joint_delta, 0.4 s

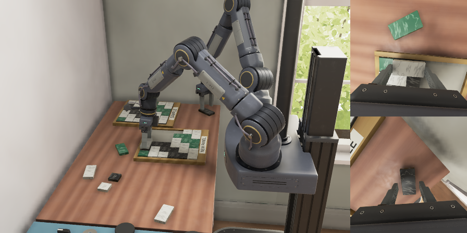R joints 43 21 -5 121 -28 26 18, 275 -446 41, 0 0 -100, -67 -74 0, 52. L joints -37 66 -10 77 -19 48 45, 507 -61 44, 8 7 -99, -1 -100 -7, 79. Torso joints 527. Base. Camera 189 1340 864, 12 -89 -44, -99 -13 -2

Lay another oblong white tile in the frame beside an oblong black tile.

L505512498500499486501515 B500500500
